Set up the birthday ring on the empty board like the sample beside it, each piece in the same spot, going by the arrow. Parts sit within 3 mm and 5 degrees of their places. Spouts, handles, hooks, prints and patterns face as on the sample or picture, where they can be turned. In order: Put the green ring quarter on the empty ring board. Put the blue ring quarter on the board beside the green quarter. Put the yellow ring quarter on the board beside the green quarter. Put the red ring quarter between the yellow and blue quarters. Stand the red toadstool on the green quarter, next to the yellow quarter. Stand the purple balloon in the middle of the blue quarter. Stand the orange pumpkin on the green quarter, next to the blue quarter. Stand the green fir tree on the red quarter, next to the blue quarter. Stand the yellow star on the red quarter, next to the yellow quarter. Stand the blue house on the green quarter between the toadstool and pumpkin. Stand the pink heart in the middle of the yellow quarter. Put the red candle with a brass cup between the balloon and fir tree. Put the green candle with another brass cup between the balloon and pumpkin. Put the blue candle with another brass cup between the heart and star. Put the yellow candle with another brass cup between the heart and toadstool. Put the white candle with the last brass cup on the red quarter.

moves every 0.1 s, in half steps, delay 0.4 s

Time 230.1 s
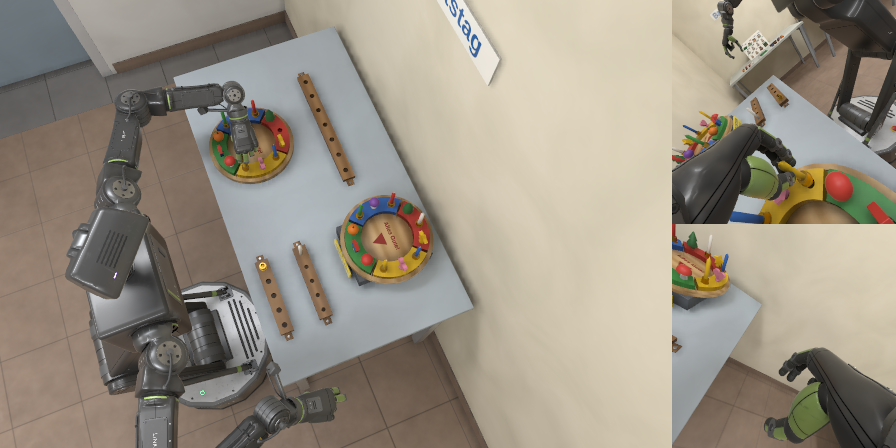C569 R495869269505600502597495523060t515509625i524584626m506584625r490540566l479539560e412809211 L429898460500600490474509596002t516462625i525443626m507447624r490457556l478458551e357839468

Li496513495
Li497512496
hold
L497498499502500499500
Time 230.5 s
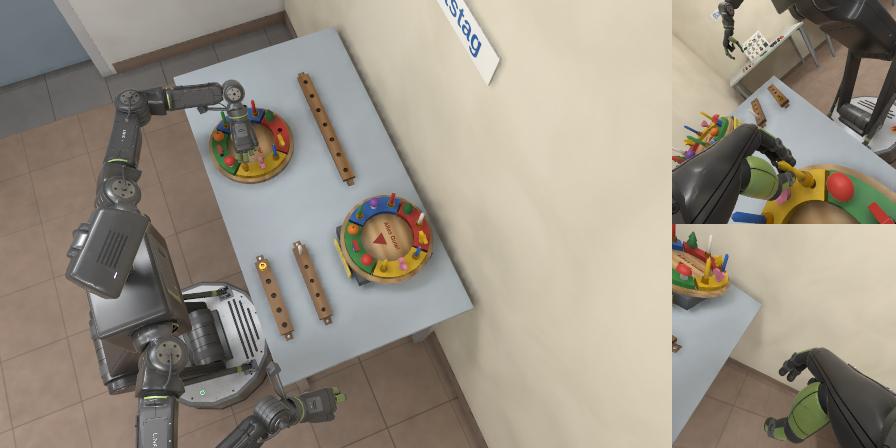C569 R495869269505600502597495523060t515509625i524584626m506584625r490540566l479539560e412809211 L429896460500600490474509596001t516461624i525443626m507447625r490457556l478458551e357839468

L497500499504500500500
L498506501
L498508501
L497510499
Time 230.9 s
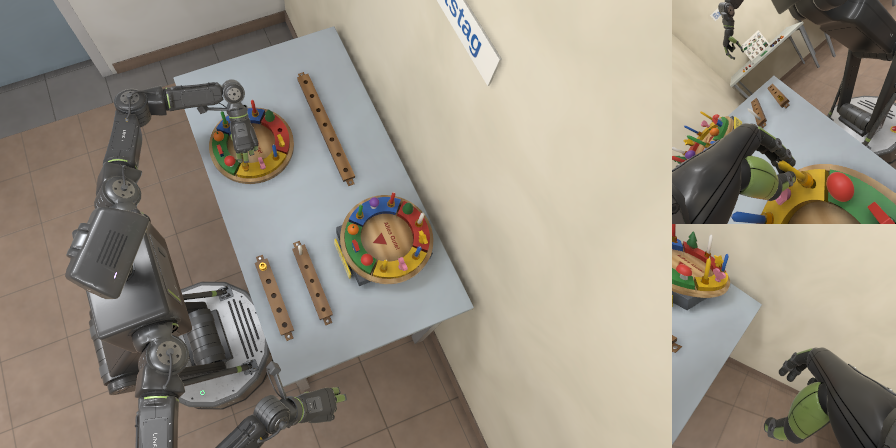C569 R495869269505600502597495523060t515509625i524584626m506584625r490540566l479539560e412809211 L429896460500600490474509596002t516462624i525443626m507447625r490457556l478458551e357839468

L497510499
L499510498
L500508500
L500508500
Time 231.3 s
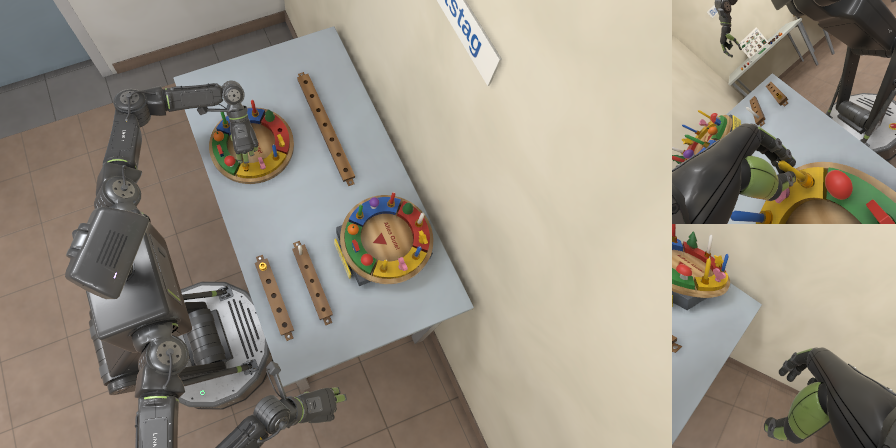C569 R495869269505600502597495523060t515509625i524584626m506584625r490540566l479539560e412809211 L429898461500600492474507596002t516462624i525443626m507447625r490457556l478458551e357839468

L499508498
hold
L498500501
L498500501
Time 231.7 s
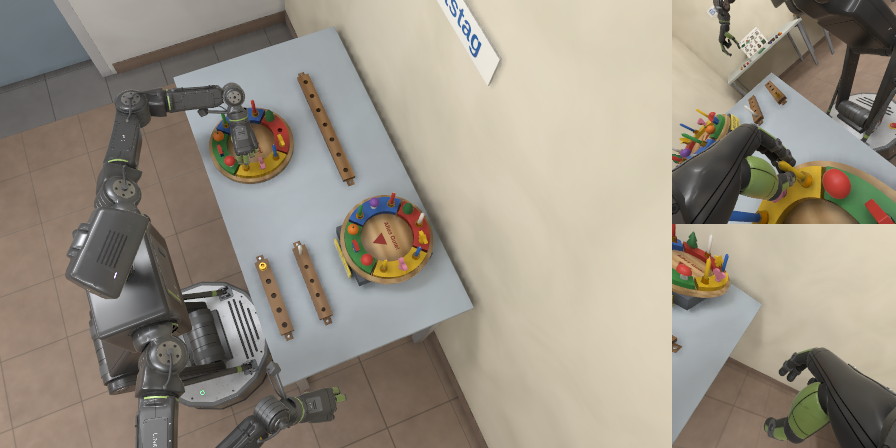C569 R495869269505600502597495523060t515509625i524584626m506584625r490540566l479539560e412809211 L429900461500600492474507596002t516462624i525443626m507447625r490457556l478458551e357840468

hold
Lt502491497i497510496
Lt501497499i499503499
L498496501t500501500i500499500m500499500
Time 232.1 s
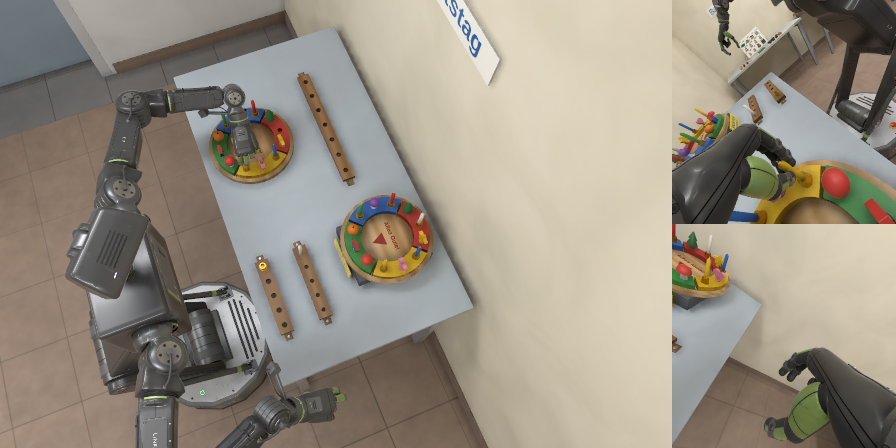C569 R495869269505600502597495523060t515509625i524584626m506584625r490540566l479539560e412809211 L429901461500600492474507596001t516462624i525443626m507447625r490457556l478458551e357840468

L498494501t500503500i500497500m500496500
L500492500t500505500i500495500m500494500
L499484498t500511500i499489499m500486500r500502503l501502502
L499478498t500508500i499492499m500489501r500501503l500501503
L499470498i499496499m500493501r500502506l501502506
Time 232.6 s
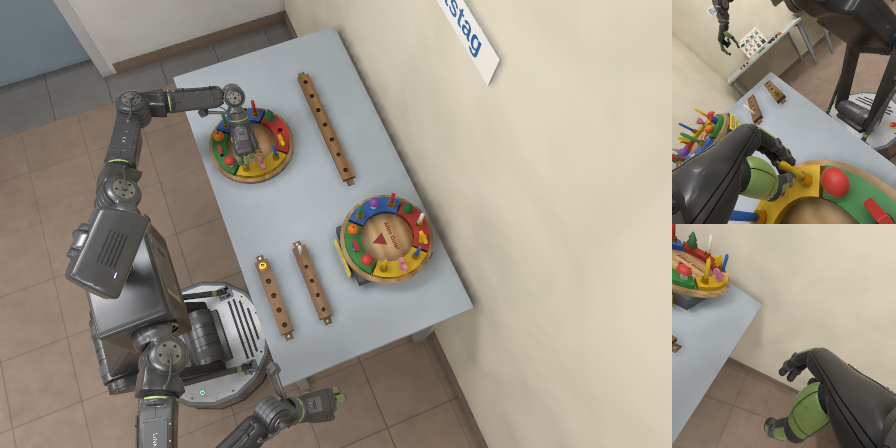C569 R495869269505600502597495523060t515509625i524584626m506584625r490540566l479539560e412809211 L429901461500600492474507596004t516463625i525442627m506447625r490457556l478458551e357840468

L498462501i500501500r500500504
L498448501i500502500l500501502
L503436493m500501500r500500502l500500502
L519428470r500500502
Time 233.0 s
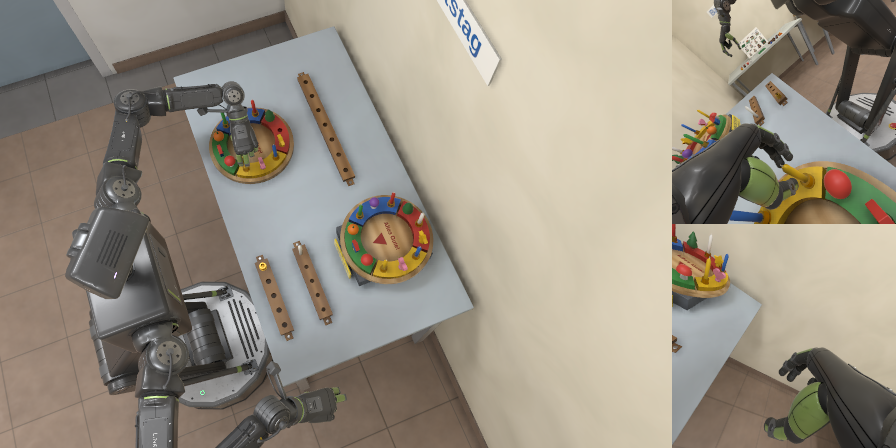C569 R495869269505600502597495523060t515509625i524584626m506584625r490540566l479539560e412809211 L429898460500600492474507596024t515472625i524432626m507434625r490458559l478460553e356839468

L535430443499502498500
L553448418r500500502l501500502
L562470403502502499500e552506501
L568488397
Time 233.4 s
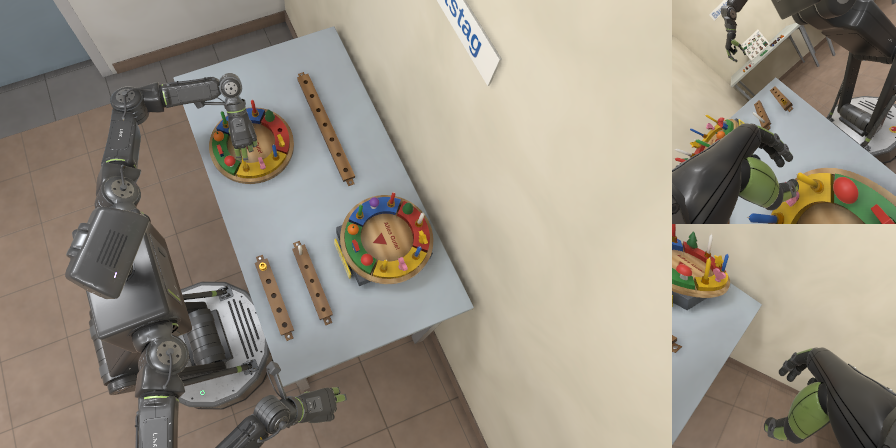C569 R495869269505600502597495523060t515509625i524584626m506584625r490540566l479539560e412809211 L429886460500600492474507596024t516473624i524434625m507434625r490459563l478461557e355836468

L567498395r500501501
L565506396499502498500
L564508399501502497500
L566510398501502497500e584518476
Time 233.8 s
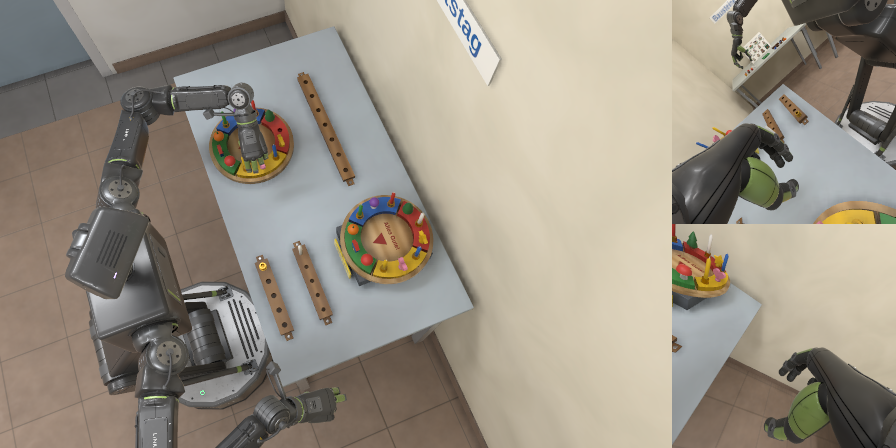C569 R495869269505600502597495523060t515509625i524584626m506584625r490540566l479539560e412810211 L441876441501600493476507597024t516473624i524434625m507434625r490459565l479461559e363837469

L565512396501502497500e587516470
L564518399501502497500e587518462
L563528400e585522455
L556544409499502498500e575526451
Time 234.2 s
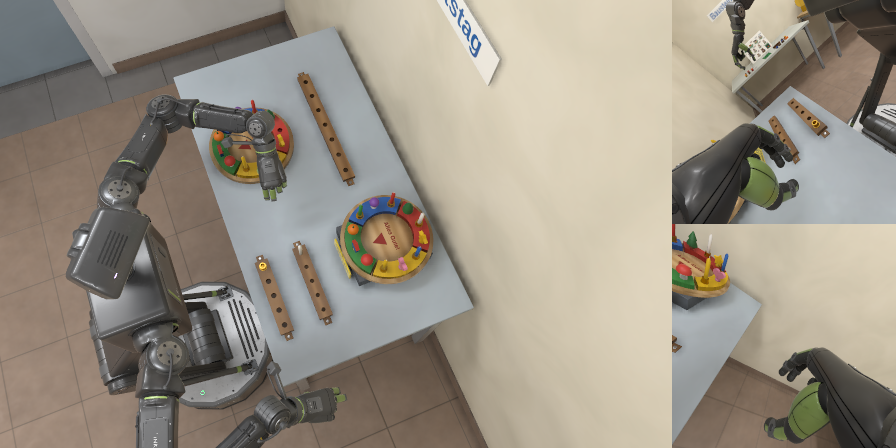C569 R495869269505600502597495523060t515509625i524584626m506584625r490540566l479539560e412810211 L456878418501600493477507597024t516473624i524434625m507434625r490460566l479461560e380842466

L549558420501502497500
L532570449
L515574474
L501566494499500498500
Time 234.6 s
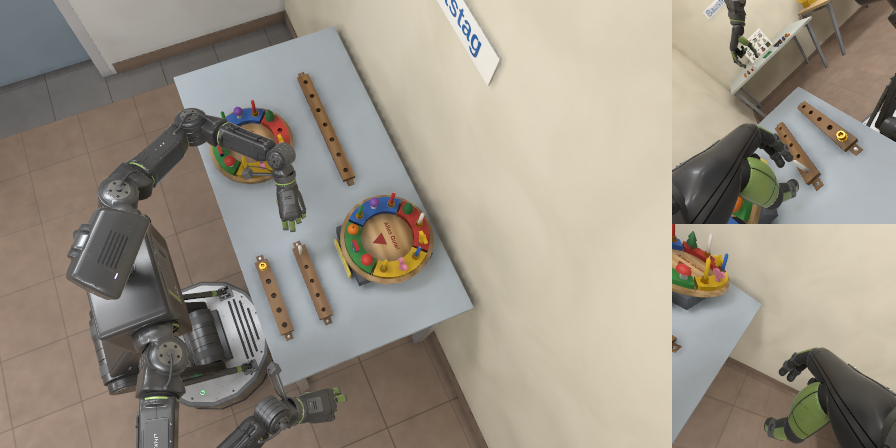C569 R495869269505600502597495523060t515509625i524584626m506584625r490540566l479539560e412810211 L470883396501600494478506597024t516473624i524434625m507434625r490460566l479461560e399846457

L497552502
L497540502
L498530501
L498522501
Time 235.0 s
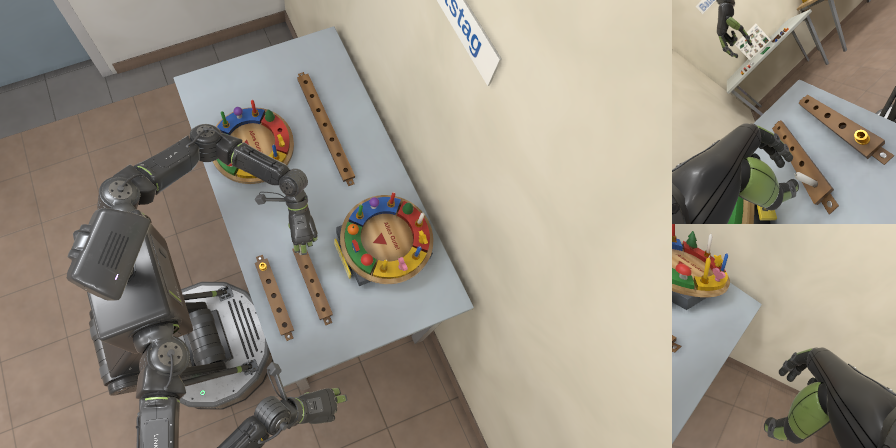C569 R495869269505600502597495523060t515509625i524584626m506584625r490540566l479539560e412810211 L476899385501600494479506598024t516473624i524434625m507434625r490460566l479461560e408853448

L498516501
hold
L497502502
hold
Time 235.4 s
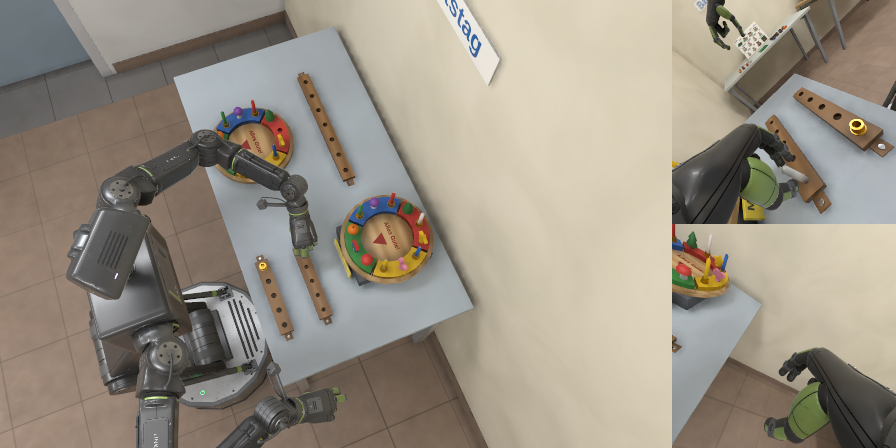C569 R495869269505600502597495523060t515509625i524584626m506584625r490540566l479539560e412810211 L477907386502600494479506598024t516473624i524434625m507434625r490460566l479461560e407858446

hold
hold
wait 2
L497498502
hold
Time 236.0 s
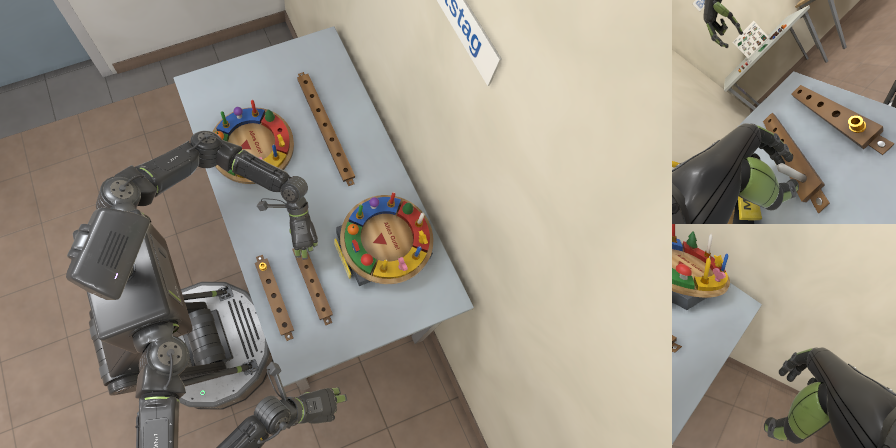C569 R495869269505600502597495523060t515509625i524584626m506584625r490540566l479539560e412810211 L476909386502600494479506598024t516473624i524434625m507434625r490460566l479461560e407859446

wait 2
Lt499495500i500505500m500505500
hold
Lt500495500i500506500m500505500
Lt500495500i500506500m500506500
Lt500495500i500506500m500505500
Lt500495500i500506500m500506500
Lt500495500i500506500m500506500
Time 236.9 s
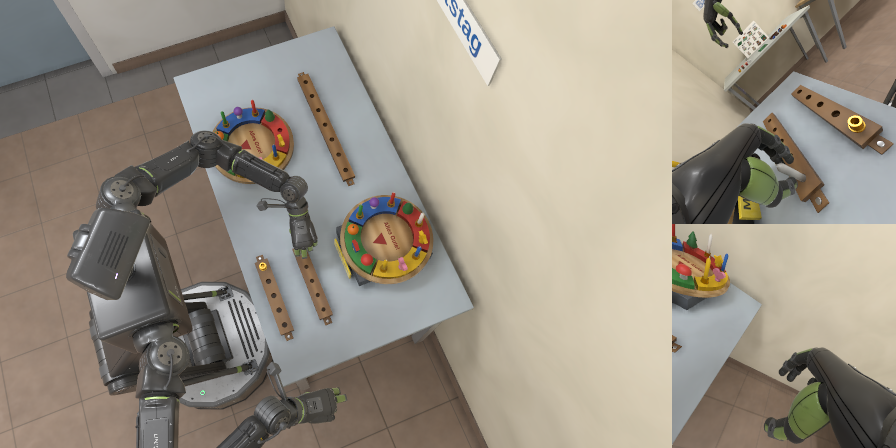C569 R495869269505600502597495523060t515509625i524584626m506584625r490540566l479539560e412810211 L476909386502600494479506598015t515469625i524438626m507439625r490460566l479461560e407859446

Lt500497499i499502499m500502499
Lt501492497i499503498m499503497r500500499l500500499
Lt501487495i498504497m499504496r500500497l500500497
L498494501t502486495i498506498m499506497l501500497
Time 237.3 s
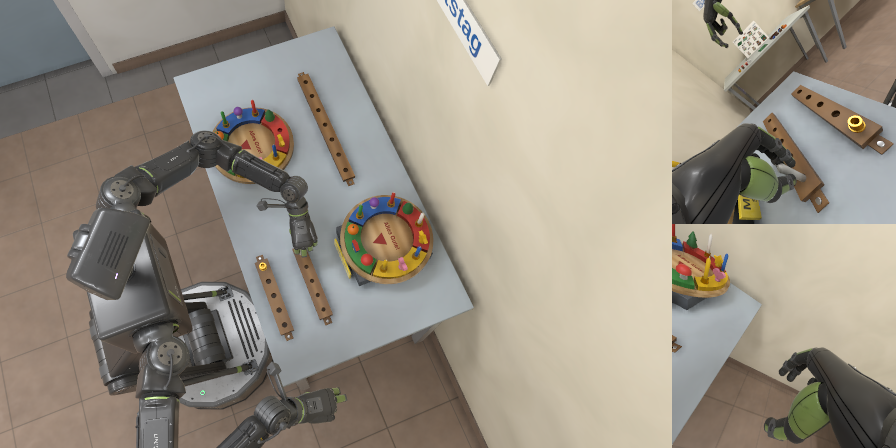C569 R495869269505600502597495523060t515509625i524584626m506584625r490540566l479539560e412810211 L476909386502600494479506598006t515465625i524444626m507444626r490460566l479461560e407859446

L498484501t501488496r500500497
L497472502r500500497l501499498
L497464502i499507497l500500498
L494454499r500500497l500500498e504476510
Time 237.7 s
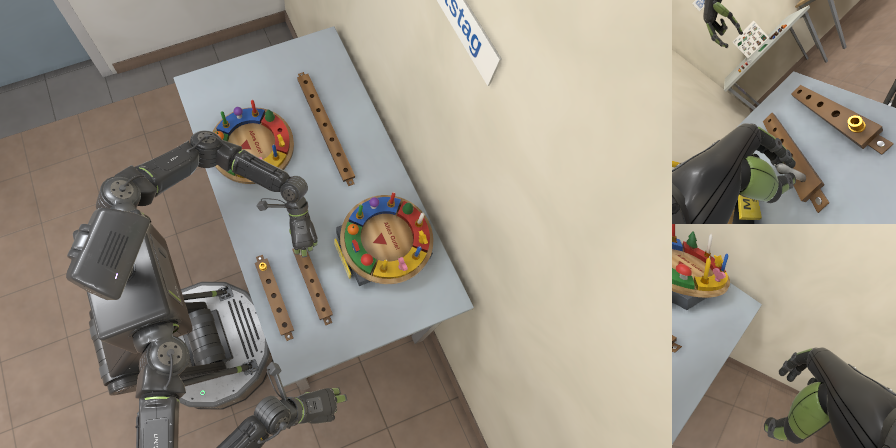C569 R495869269505600502597495523060t515509625i524584626m506584625r490540566l479539560e412810211 L476909386502600494479506598003t515463624i524445625m506445625r490460564l479461558e407859446

L489440497r500500497l500500498e502468515
L470432490
L445430480r500499497l500499498
L424440469
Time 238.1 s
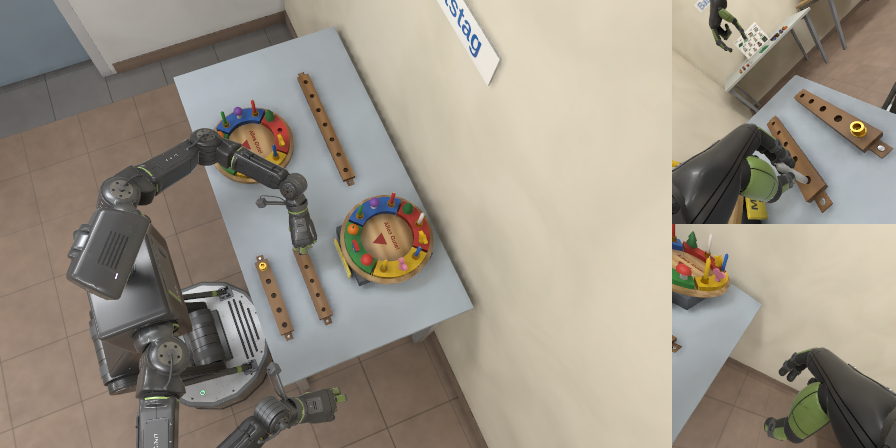C569 R495869269505600502597495523060t515509625i524584626m506584625r490540566l479539560e412810211 L476903386502600494479506598003t515463624i524445625m506445625r490460561l479460555e407857447

L410462464
L407486464r500499499l500499499
L416512467
L438532475
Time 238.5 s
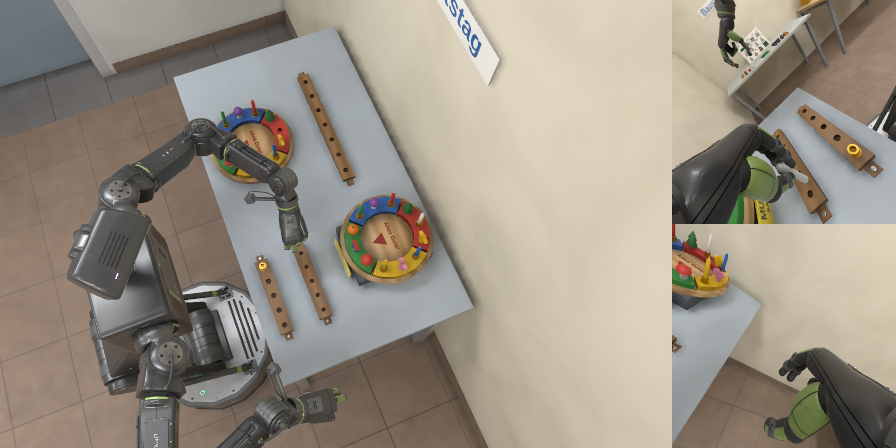C569 R495869269505600502597495523060t515509625i524584626m506584625r490540566l479539560e412810211 L468889382502600494479506598002t515463624i524445625m506445625r490459558l478460553e405851452

L461542486r499499499l500499499e479514504
L482542494
L493536500
L497526502
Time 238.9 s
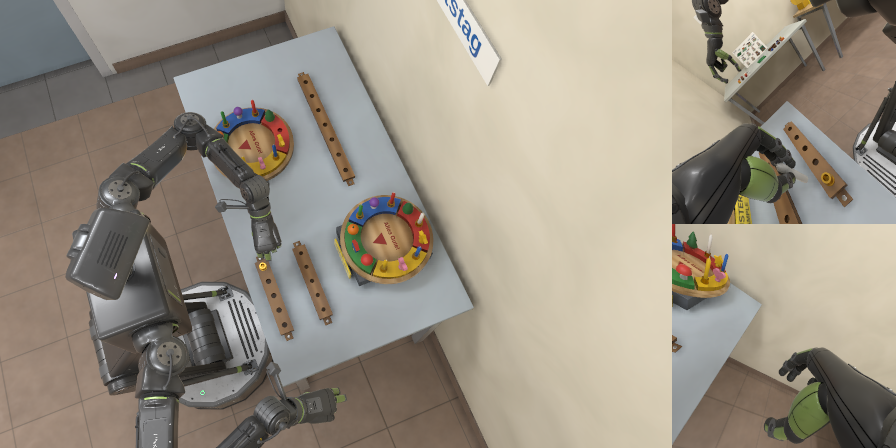C569 R495869269505600502597495523060t515509625i524584626m506584625r490540566l479539560e412810211 L450888375503600494479506598002t515463624i524445625m506445625r490458557l478459552e397851457

L497520502
L497512502
L498504501
L498500501
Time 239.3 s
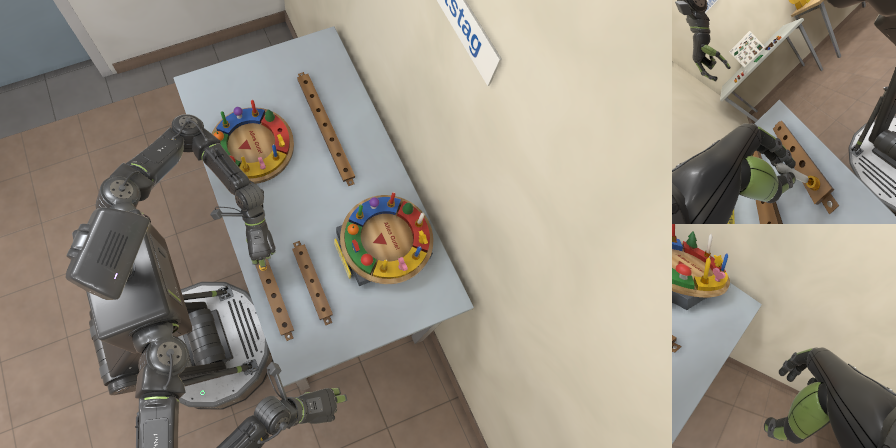C569 R495869269505600502597495523060t515509625i524584626m506584625r490540566l479539560e412809211 L446897374502600494479506598002t515463624i524445625m506445625r489458556l478458551e393854457

hold
hold
L497500502
L498504501498500501500
L498506501
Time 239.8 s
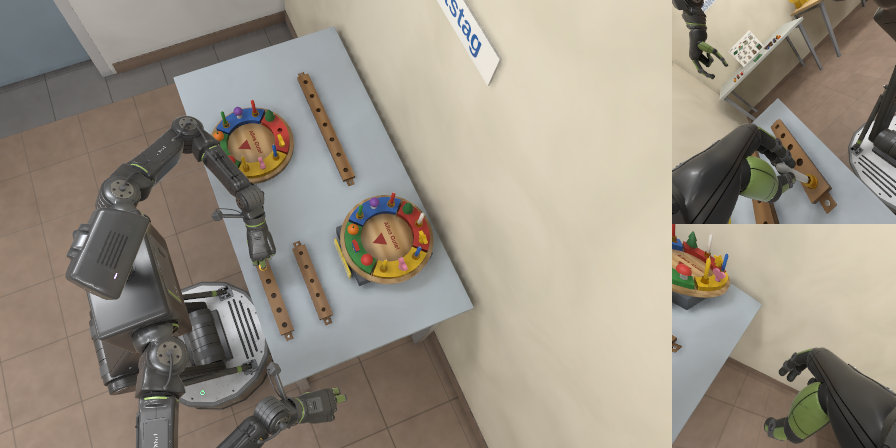C569 R495869269505600502597495523060t515509625i524584626m506584625r490540566l479539560e412809211 L446899374502600494479506598002t515463624i524445625m506445625r489458556l478458551e393855456

L498508501
L498510501
L498510501
L498508501
L497510502
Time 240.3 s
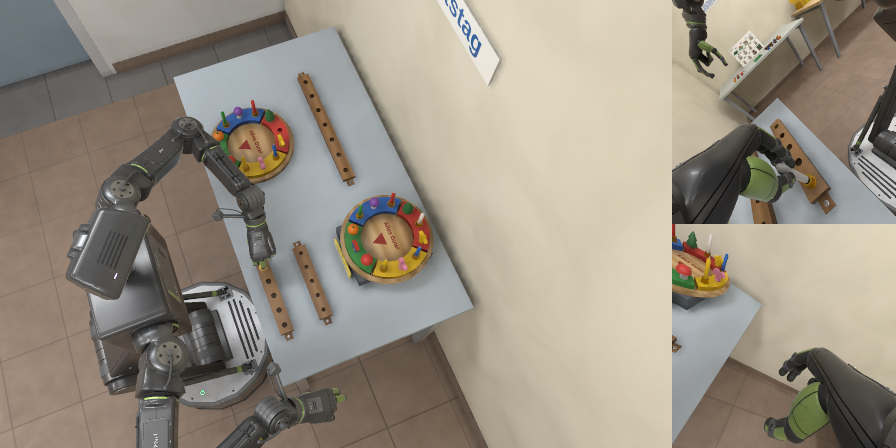C569 R495869269505600502597495523060t515509625i524584626m506584625r490540566l479539560e412809211 L446900374501600493479507598002t515463624i524445625m506445625r489458556l478458551e392856456

L497512502
L498512501
L498514501
L497514502
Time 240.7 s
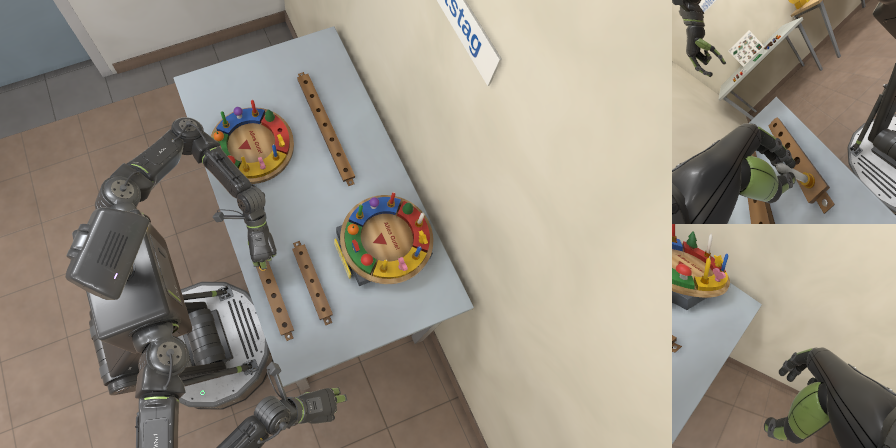C569 R495869269505600502597495523060t515509625i524584626m506584625r490540566l479539560e412809211 L446903374502600493479507598002t515463624i524445625m506445625r489458556l478458551e392857456

L497514502t500489496i498507498r500499500
hold
hold
L499498503
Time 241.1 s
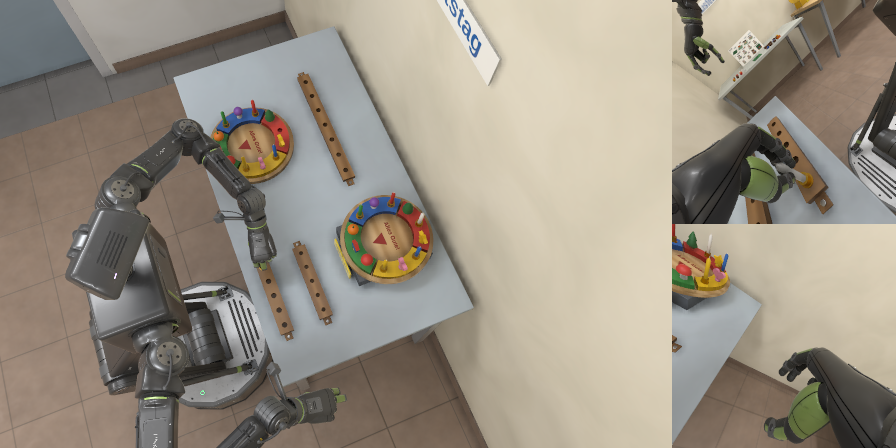C569 R495869269505600502597495523060t515509625i524584626m506584625r490540566l479539560e412809211 L446905374502600493479507598002t515463624i524445625m506445625r489458556l478458551e392858456

hold
hold
hold
hold
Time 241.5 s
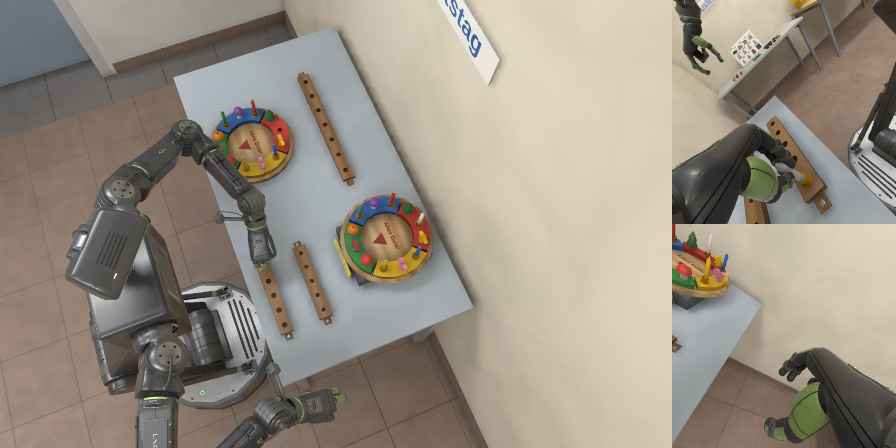C569 R495869269505600502597495523060t515509625i524584626m506584625r490540566l479539560e412809211 L446905374502600493479507598002t514462624i524446625m506445625r490457556l478458551e392858456

hold
L497490502
L497478502
L498466501
L499458503
L500444514
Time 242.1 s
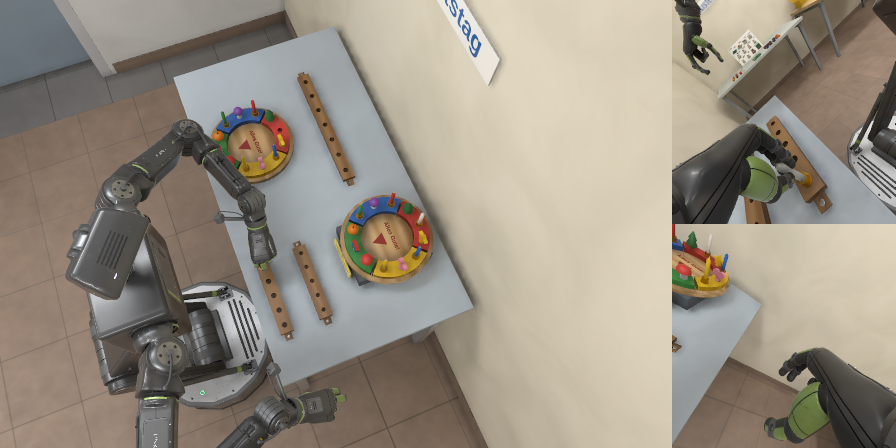C569 R495869269505600502597495523060t515509625i524584626m506584625r490540566l479539560e412809211 L446905374502600493479507598002t514462624i524446626m506445625r490457556l478458551e392858456

L499434533500498500500
L499434564500494500500
L502436595500490500500
L505446615500486500500
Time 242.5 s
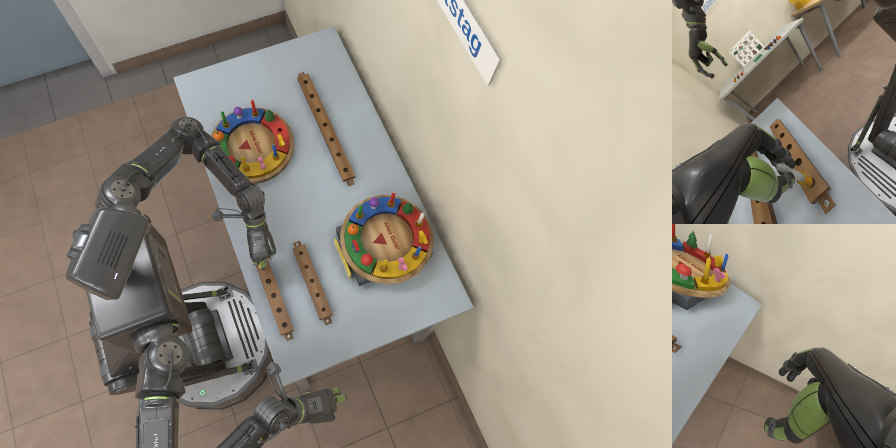C569 R495869269505600502597495523060t515509625i524584626m506584625r490540566l479539560e412809211 L446899374502600493479507598002t514462624i524446626m506445625r490457556l478458551e392856456

L505458622500482500500
L506468628500478500500i498508497
L506474628500474500500e438466517
L506478628501470502500e445468513
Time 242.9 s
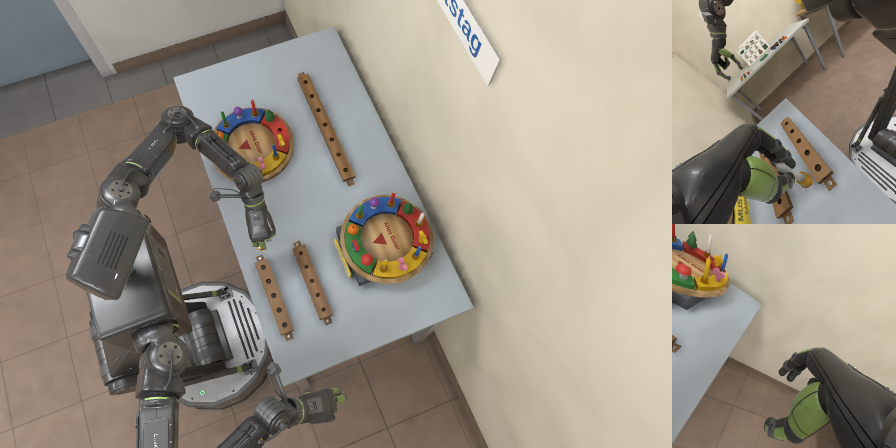C569 R495869269505600502597495523060t515509625i524584626m506584625r490540566l479539560e412809211 L447885387502600494475507597002t514462624i524446626m506445625r490457556l478458551e386847462

L507478630500466500500e449474508
L506478628500464500500e458480505
L506478628501460502500e464480503
L506478628503456501500
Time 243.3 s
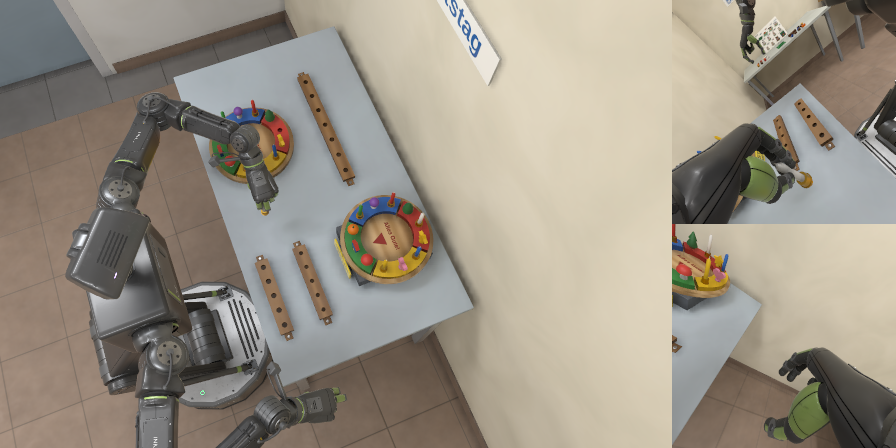C569 R495869269505600502597495523060t515509625i524584626m506584625r490540566l479539560e412809211 L449878414503600494460507591002t514462624i524446626m506445625r490457556l478458551e371840468

L505478626502452499500
L505482626502448499500
L507484625502446499500
L505490619500446500500
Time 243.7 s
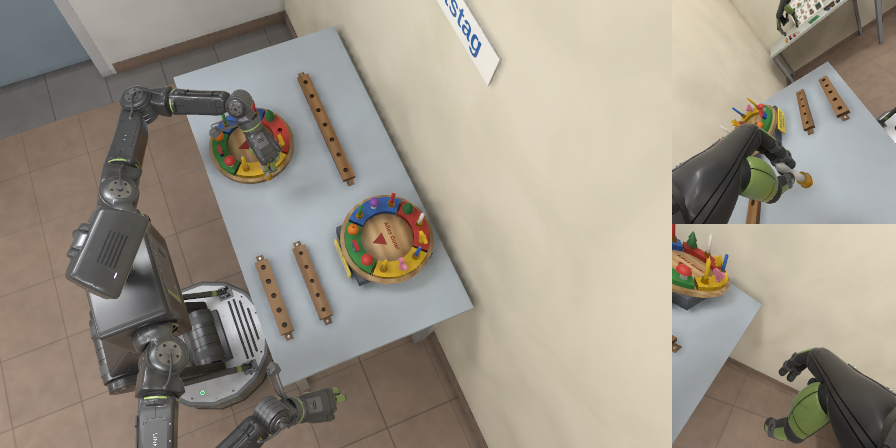C569 R495869269505600502597495523060t515509625i524584626m506584625r490540566l479539560e412809211 L451873443504600494436507577002t514462624i524446626m506445625r490457556l478458551e362835469

L506498612500446500500
L506516609503444501500
L507536595503448501500
L504564563503464501500
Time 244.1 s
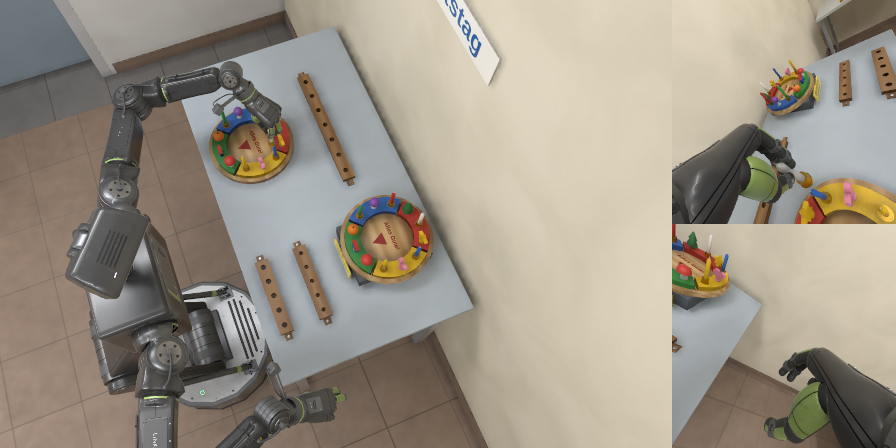C569 R495869269505600502597495523060t515509625i524584626m506584625r490540566l479539560e412809211 L453869471506600496412507547002t514462624i524446626m506445625r490457556l478458551e358833469

L503580528502482499500e501514497
L501578509
L498562501502498499500
L498546497
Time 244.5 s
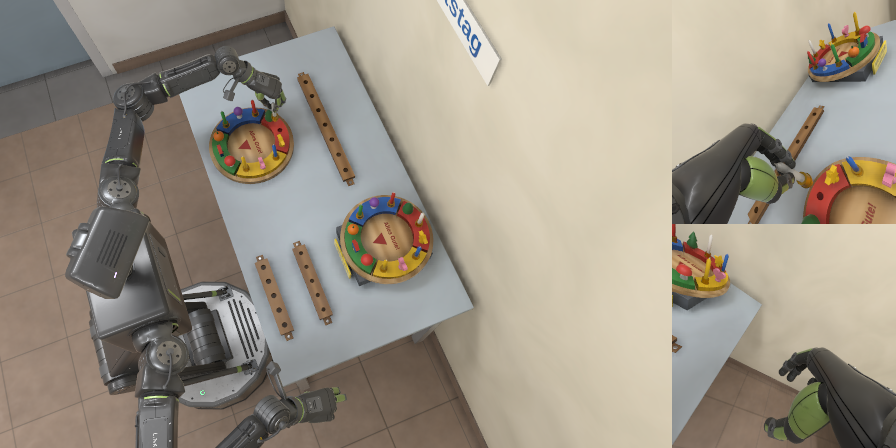C569 R495869269505600502597495523060t515509625i524584626m506584625r490540566l479539560e412809211 L454873494507600499401507509002t514462624i524446626m506445625r490457556l478458551e360833469

L500532496
L501524497
L499518498t501490497i498508496
L499508498
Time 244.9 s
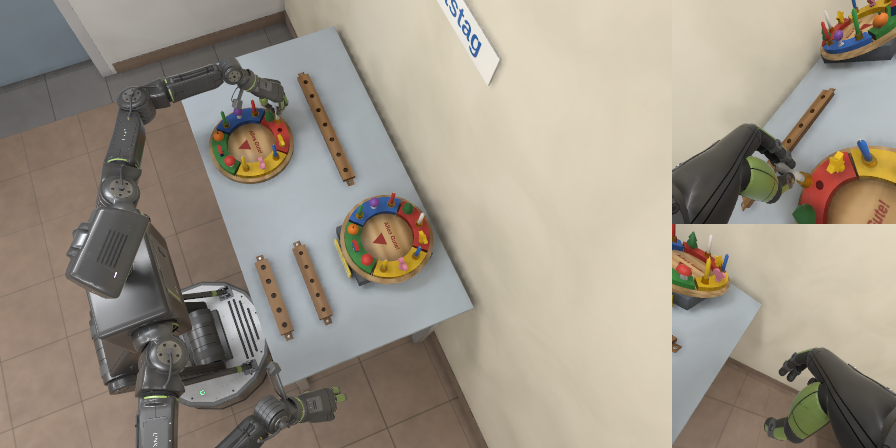C569 R495869269505600502597495523060t515509625i524584626m506584625r490540566l479539560e412809211 L455889499507600500400507500002t514462624i524446626m506445625r490457556l478458551e360837469

hold
hold
hold
hold
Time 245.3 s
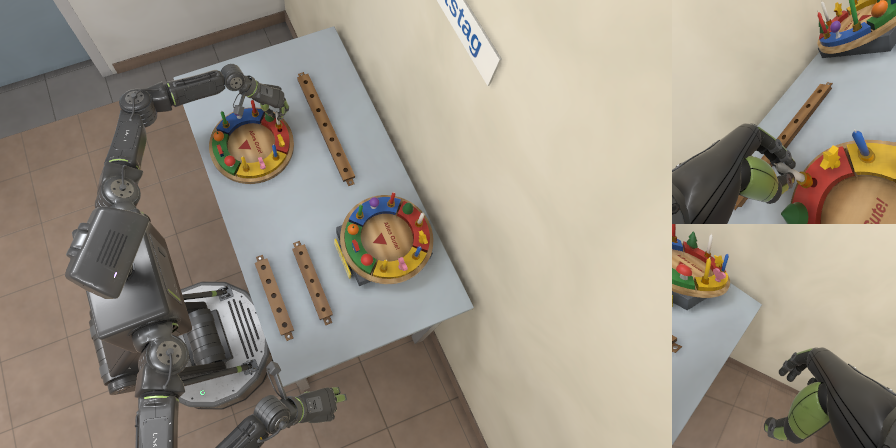C569 R495869269505600502597495523060t515509625i524584626m506584625r490540566l479539560e412809211 L455895498507600500400507500002t514463624i524446625m506445625r490457556l478458551e361839468

L499498498
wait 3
L500498496502500503500
L501498494507500507500t503489497
L504500495507500507500
L501504497503500505500
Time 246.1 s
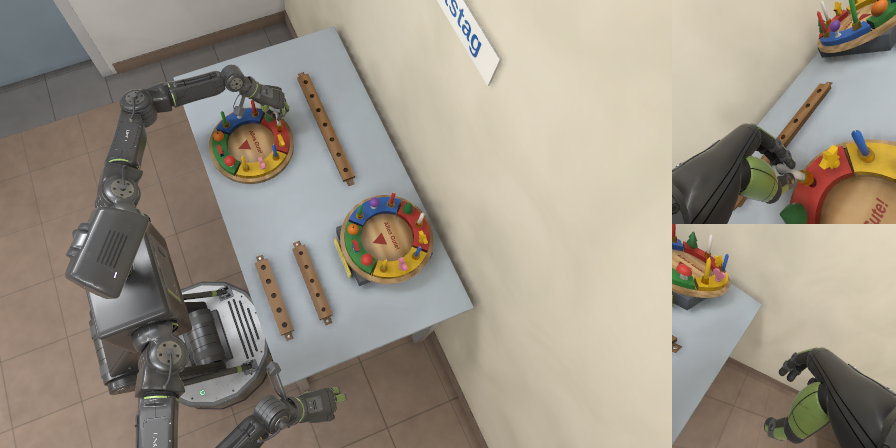C569 R495869269505600502597495523060t515509625i524584626m506584625r490540566l479539560e412809211 L455896498507600500400507500002t514463624i524447625m506445625r490457556l478458551e361839468

L499510498
L497510499
L497510499
L499508498
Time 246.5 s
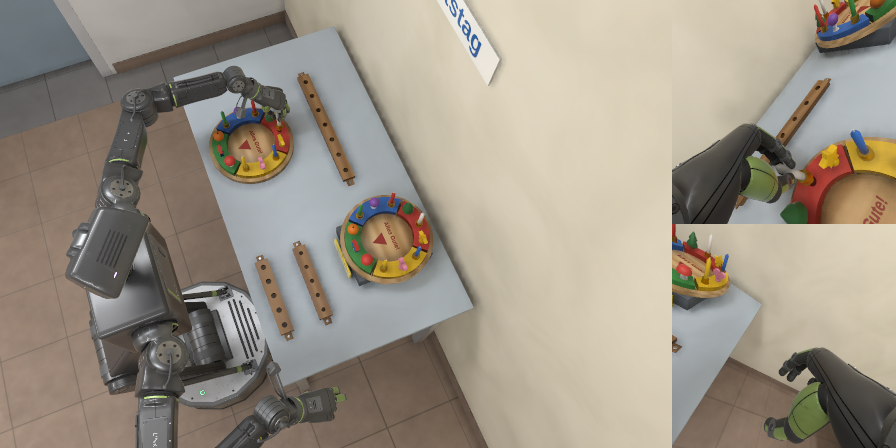C569 R495869269505600502597495523060t515509625i524584626m506584625r490540566l479539560e412809211 L456896498503600504400503500002t514463624i524446625m506445625r490457556l478458551e362839468

L499508498
L499508498
L500508500
L500506500
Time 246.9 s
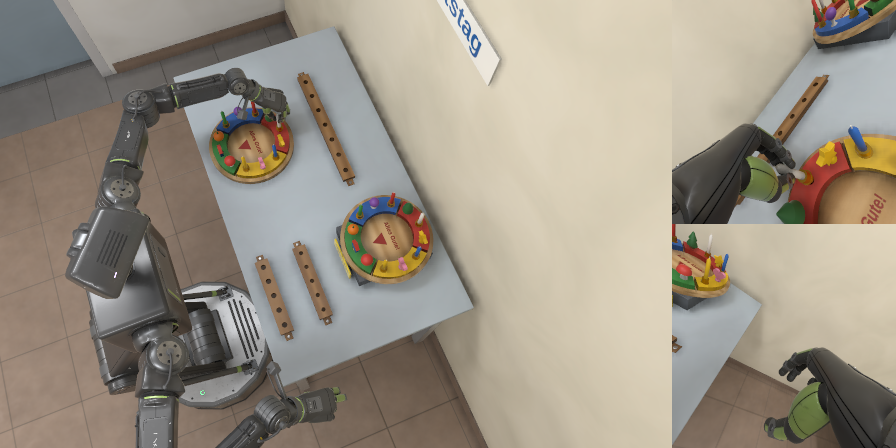C569 R495869269505600502597495523060t515509625i524584626m506584625r490540566l479539560e412809211 L455898498502600504400502500002t514463624i524446625m506445625r490457556l478458551e363840468

L497504499
hold
hold
hold
